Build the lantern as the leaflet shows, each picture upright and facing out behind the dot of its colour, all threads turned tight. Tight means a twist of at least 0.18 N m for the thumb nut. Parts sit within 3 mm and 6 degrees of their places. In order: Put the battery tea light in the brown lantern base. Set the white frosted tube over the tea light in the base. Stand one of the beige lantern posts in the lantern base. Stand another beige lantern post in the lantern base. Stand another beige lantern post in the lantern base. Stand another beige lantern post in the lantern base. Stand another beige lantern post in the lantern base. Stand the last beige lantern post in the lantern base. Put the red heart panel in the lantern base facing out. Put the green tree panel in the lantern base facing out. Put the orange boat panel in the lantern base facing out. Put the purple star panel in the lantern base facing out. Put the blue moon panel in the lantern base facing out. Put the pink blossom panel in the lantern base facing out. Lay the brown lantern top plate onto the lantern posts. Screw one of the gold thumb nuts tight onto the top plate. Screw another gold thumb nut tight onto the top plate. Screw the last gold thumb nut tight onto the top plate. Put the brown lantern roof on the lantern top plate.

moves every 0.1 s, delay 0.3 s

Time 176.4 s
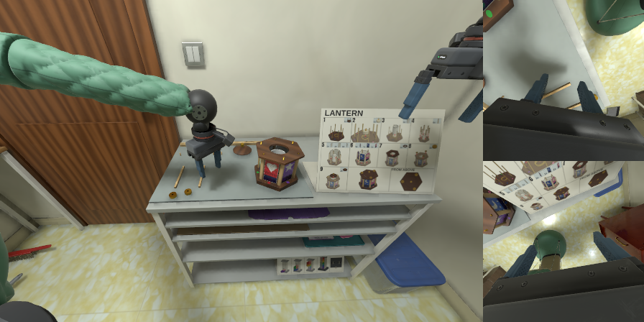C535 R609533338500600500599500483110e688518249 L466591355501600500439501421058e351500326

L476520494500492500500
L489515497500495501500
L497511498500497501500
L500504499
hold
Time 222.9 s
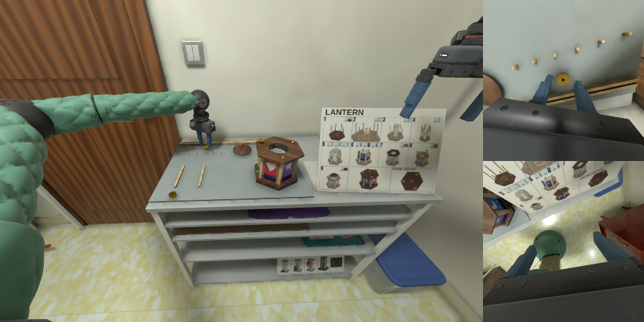C535 R609532338500600500599500483110e688517249 L456603427500600500411500545042e358539347

hold
hold
L499499499500500500479
hold
hold
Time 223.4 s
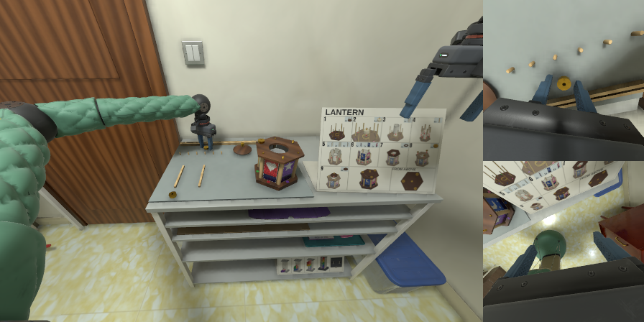C535 R609532338500600500599500483110e688517248 L457606427500600500411500545042e358540347

hold
hold
hold
L503496498500499500500
L507492496500496500500
L518487491501491500500
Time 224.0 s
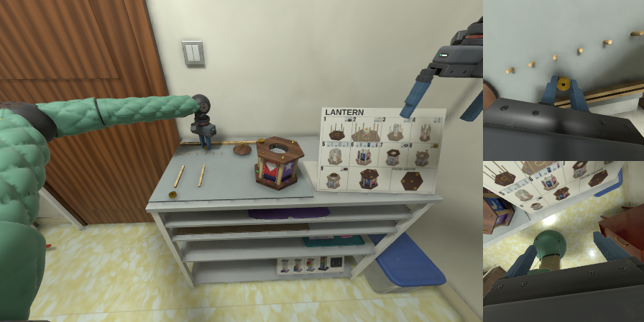C535 R609532338500600500599500483110e688517248 L456607427500600500411500545024e358540347

L531481485501485500500e518490512
L542477480500480500500e525486516
L546475478500477500500e528486517
L548474478500476500500e530486517
L548474477500476499500e532486517
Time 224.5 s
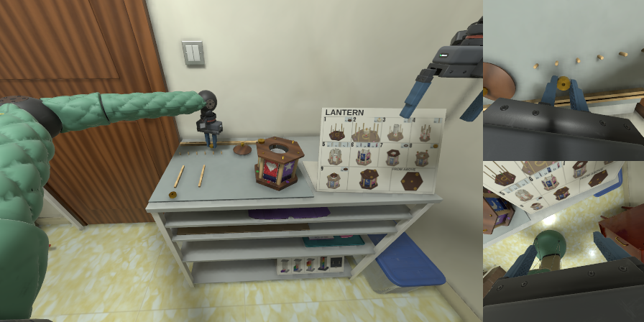C535 R609532338500600500599500483110e688518248 L470600421499600500403499524024e364535351

L547474478500477499500e535485517
L548474477499476499500e537482516
L547475478500476500500
L547474478500476500500
L547475477500476499500
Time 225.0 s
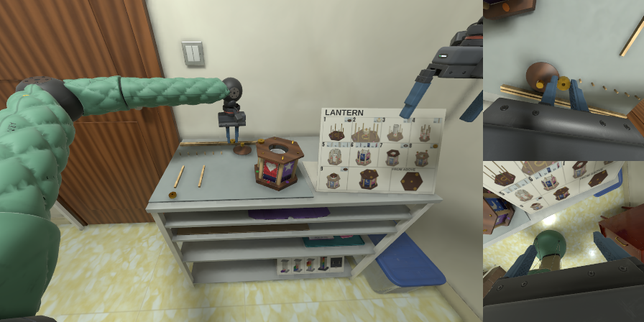C535 R609532338500600500599500483110e688518248 L499584408500600500403500474024e380525359

L548474478500476499500e542481511
L547474478500476500500e544478509
L548473477500476500500e546477507
L545476478500477499500
L541477480500479499500
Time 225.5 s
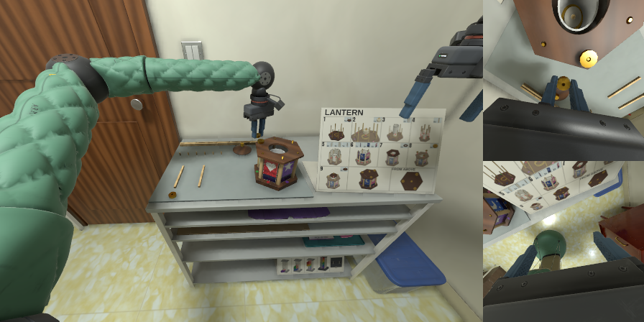C535 R609532337500600500599500483110e688517248 L526571396499600500425499434024e401513364

L535480483500482500500
L532482485500484500500
L524489488500487499500e527491501
L515499492500489499500
L507504495500491500500
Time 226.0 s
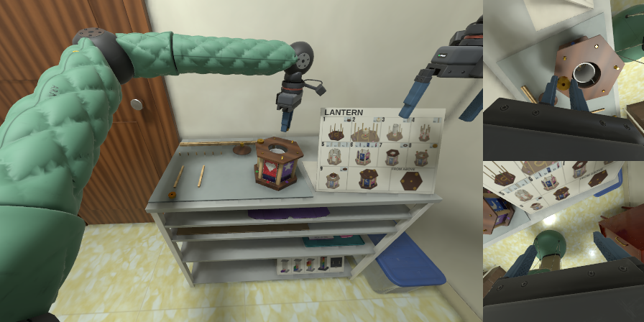C535 R608532338500600500599500483110e687517249 L545561387499600500451499413024e420503365

L502507498500495500500
L499504499
hold
hold
hold
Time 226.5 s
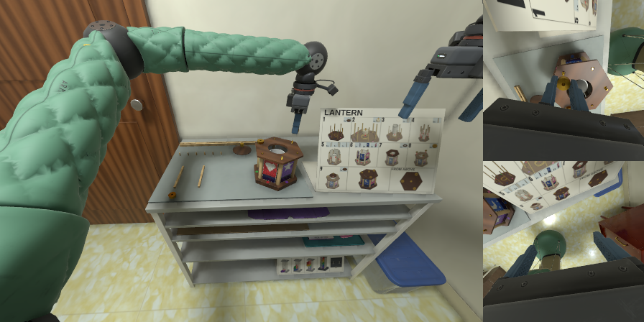C535 R608533338500600500599500483110e687517249 L550564385500600499463499407024e425501365

hold
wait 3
L498499500
hold
hold
hold
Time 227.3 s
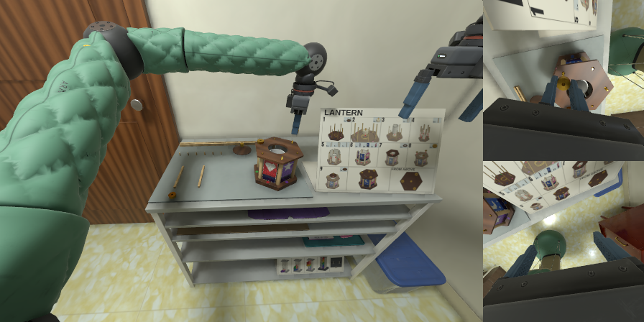C535 R608533338500600500599500483110e687517249 L549564385500600500462499407024e424501365

L498505499
L497512499
L498514500
L499513499
L499509499
L499504499
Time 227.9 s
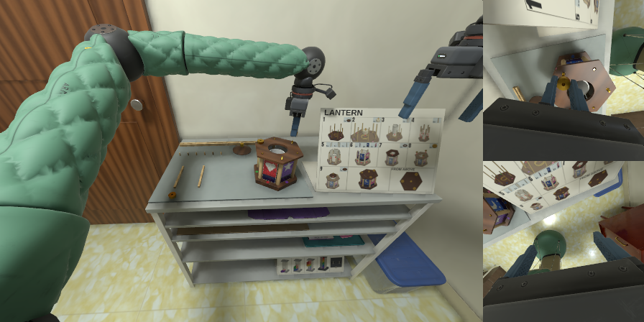C535 R608533338500600500599500483110e687517249 L549568385500600500462499407024e424504366

L499502499
L499503499
hold
hold
hold
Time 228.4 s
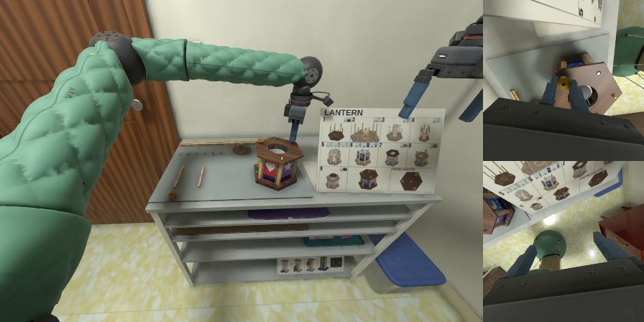C535 R608533338500600500599500483110e687517249 L549572385500600500462500407024e424506367

hold
L499500499
L499502499
L499502499
L499500499501504499500e504503501
L498499499500523499500
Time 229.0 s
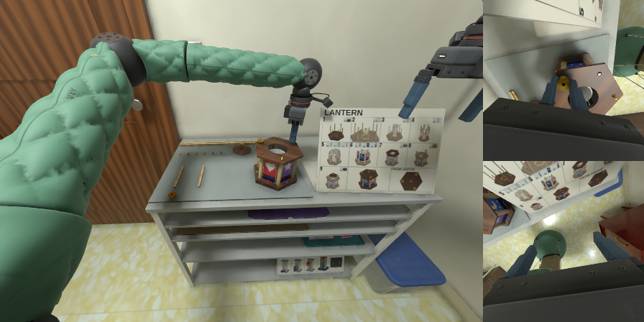C535 R608533338500600500599500483110e687517249 L549573385500600500462499407024e424506367

L498499499500544500500e503517507
L498499499500554500500
L498499499500557500500e504521508
L498499499500556500500
L498499499500555500500e505519506
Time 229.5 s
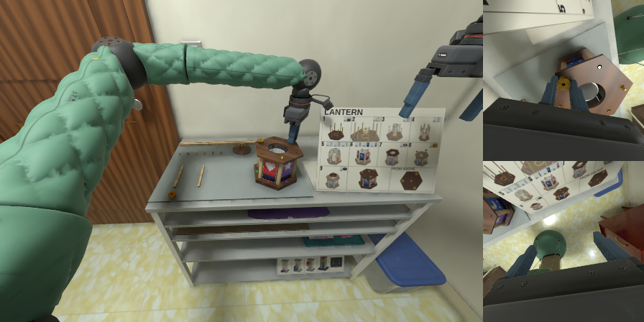C535 R608533338500600500599500483110e687517249 L549574385500600500419500441024e423511368

L498499499500555501500
L498499499500555501500e505519506
L498499499500557500500e504516505
L498499499500555500500
L498500499500555500500
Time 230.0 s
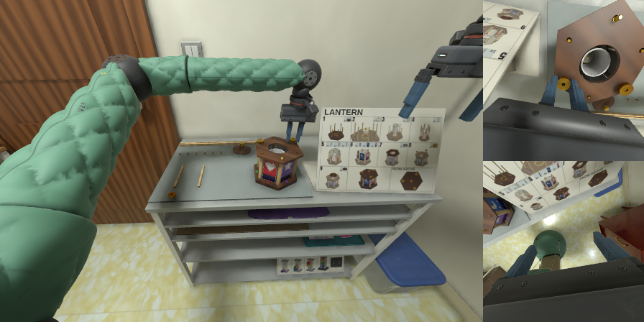C535 R608532338500600500599500483110e687517249 L549573385500600500405500532024e423519371

L498500499500556501500e505515504
L498500499500556501500
L498500499500555500500
L498500499500555500500e505515504
L498500499500555500500
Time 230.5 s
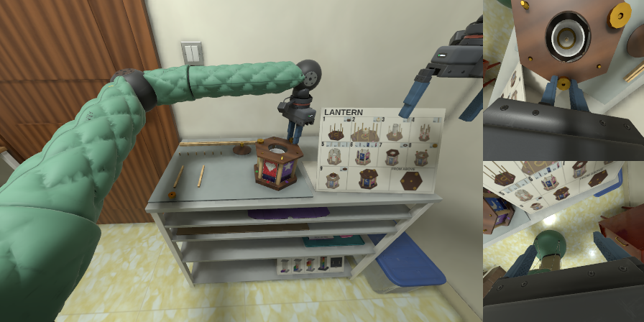C535 R608532338500600500599500483110e687517249 L549573385500600500492500600024e423526373

L498500499500555500500e505513503
L498500499500554501500
L498499499500554501500e506513503
L498500499500553500500e503510502
L498500499500553500500
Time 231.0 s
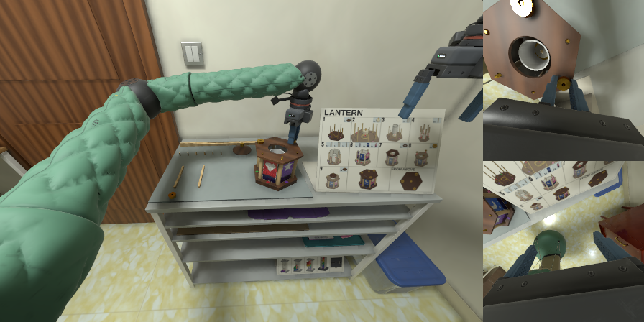C535 R608533338500600500599500483110e687517249 L549573385500600500576500565024e424532374

L498500499500554500500
L498500499500554500500e504511502
L498500499500553500500
L498500499500553501500
L498500499500543501500
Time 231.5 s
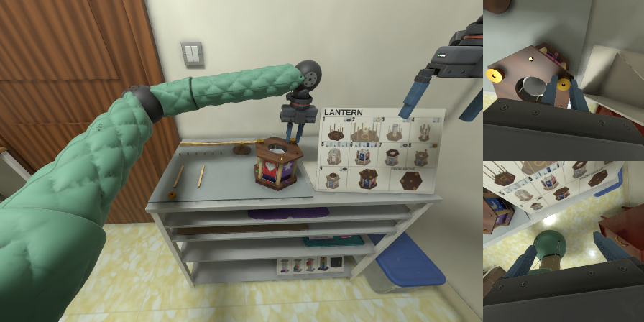C535 R608532338500600500599500483110e687517249 L549574385500600500596500471024e424536374

L498500499500523500500e504505501
hold
hold
hold
L499499500
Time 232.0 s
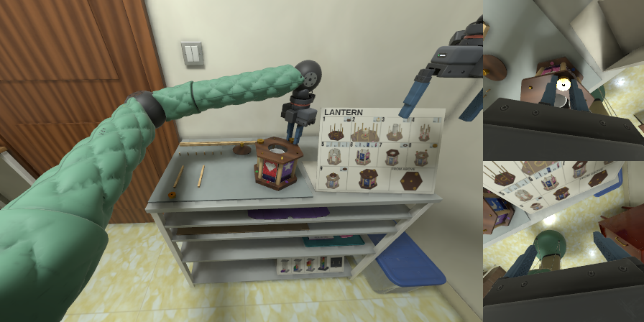C535 R608532338500600500599500483110e687517249 L549573385500600500554500416024e424539375

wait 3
L498498499500499500509
L498496499500496500500
L498496499500477500500
L499497499500457500500e504496500
L499498499500449500500
L499498499500447500500e504495500
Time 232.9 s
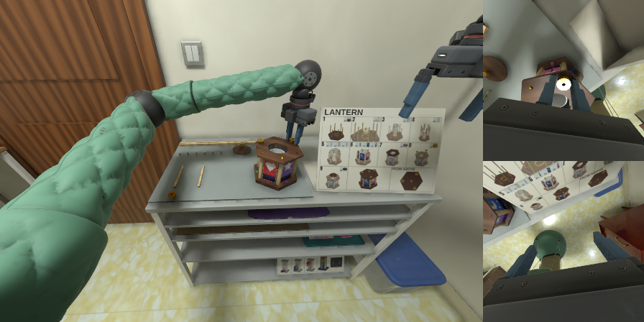C535 R608532338500600500599500483110e687517249 L549573385500600500560500420033e424538375

L499499499500446500500
L499499499500447500500e502493499
L499499499500447500500
L499497499500446500500
L499498499500445500500e503492499
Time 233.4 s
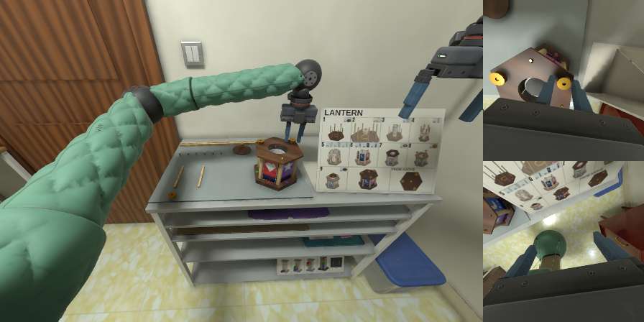C535 R608533338500600500599500483110e687517249 L549573385500600500599500515033e424534374

L499499500500444500500
L499498499500444500500
L499499499500445500500e503492499
L498498499500445500500
L499497499500444500500
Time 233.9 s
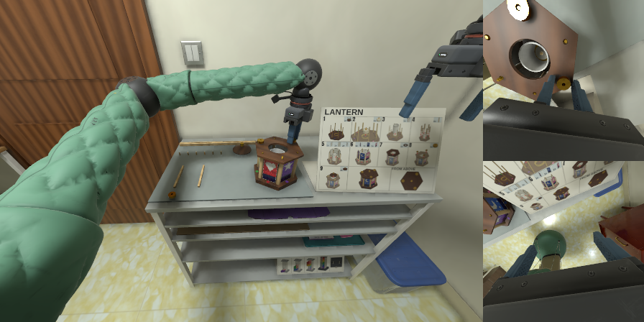C535 R608532338500600500599500483110e687517249 L549573385500600500537500593033e424528373

L499499499500445500500e504493499
L499499499500444500500
L499498499500445500500e504490498
L499498499500445500500
L499498499500445500500e505490498
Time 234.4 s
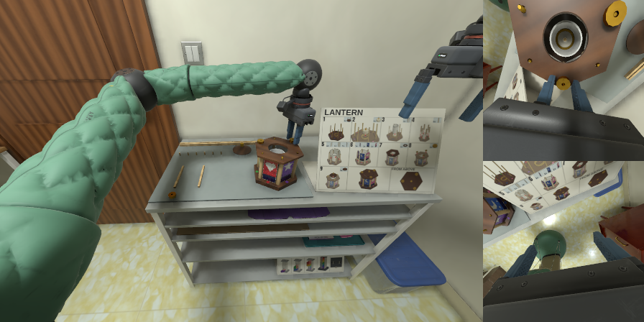C535 R608533338500600500599500483110e687517249 L549573385500600500446500584033e423522372

L499498499500446499500
L499498500501444500500e504488497
L498499499500445500500
L499498499500444500500e505487496
L499499499500445500500
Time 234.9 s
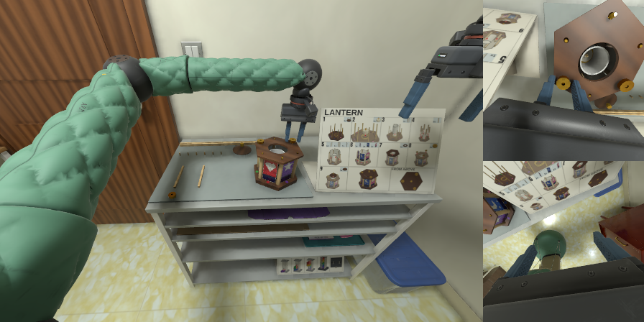C535 R608533338500600500599500483110e687517249 L549573385500600500400500495033e423515370

L499498499500445500500e506486496
L499498499500457500500
L499498499501479499500
hold
L499498500500500500500
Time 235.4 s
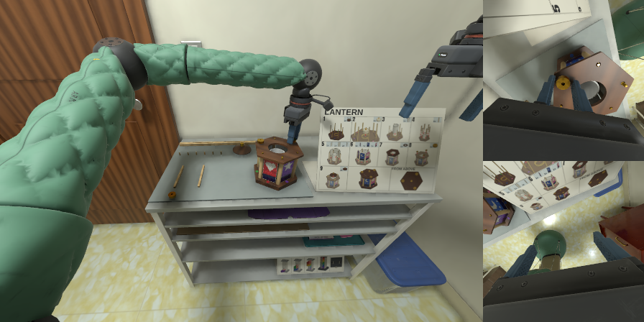C535 R608532338500600500599500483110e687517249 L549573385500600500453499412033e424506367

hold
hold
hold
L499499499500500500495
hold
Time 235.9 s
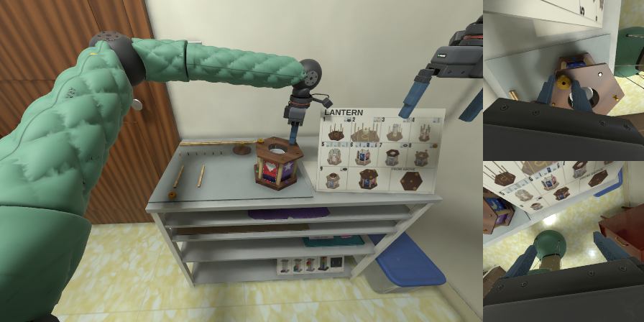C535 R608533338500600500599500483110e687517249 L549573385500600500462500407033e424505366

L499498499500500500495
L499498499500500500495
hold
L499499499500500500495
hold
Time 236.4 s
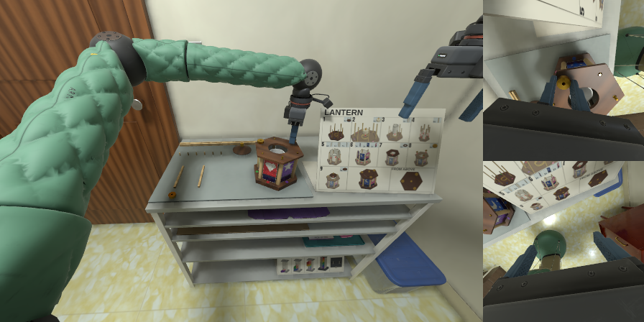C535 R608532338500600500599500483110e687517249 L549573385500600500462500407025e424505366

L499499499500500499495
L499499499500500499504
hold
L499499499500513500500
L499499499500535500500e504514506
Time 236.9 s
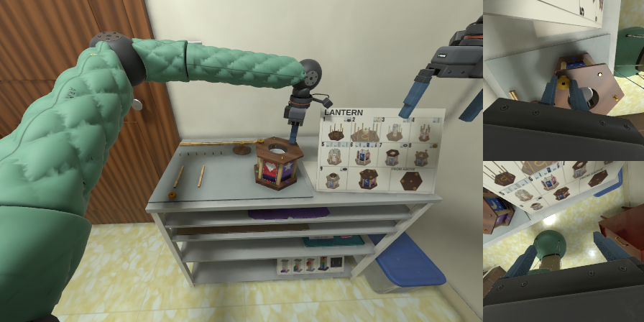C535 R608532338500600500599500483110e687517249 L549573385500600500462500407025e424506367

L499499499500550500500
L499499499500556500500e504522508
L499499499500556500500
L499499499500555500500e504518506
L499499499500556500500
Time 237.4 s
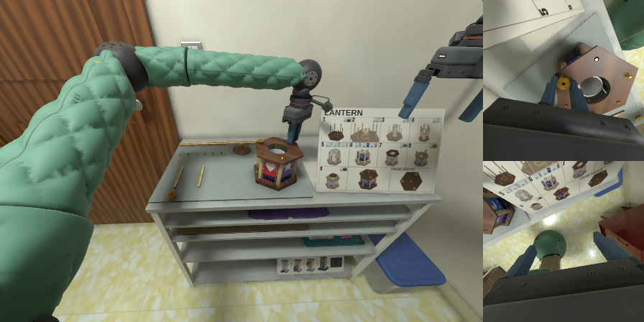C535 R608533338500600500599500483110e687517249 L549573385500600500413500451025e423512369

L499499499500555500500e504519506
L498499499500556500500
L498499499500555500500e504517505
L498499499500556500500
L498500499500555500500e506517505
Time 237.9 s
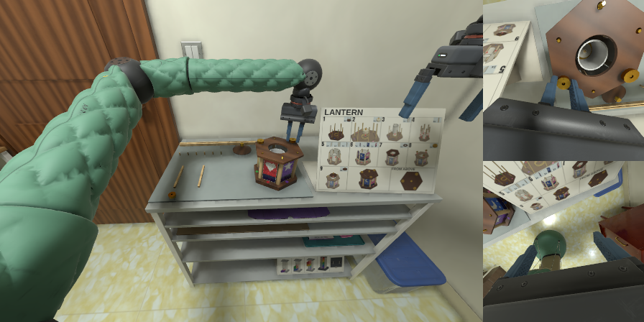C535 R608532338500600500599500483110e687517249 L549573385500600500414500551025e423520371

L498500499500556500500
L499500499500556500500e506515504
L499500499500556500500
L499499499500555500500e506512503
L499499499500555500500
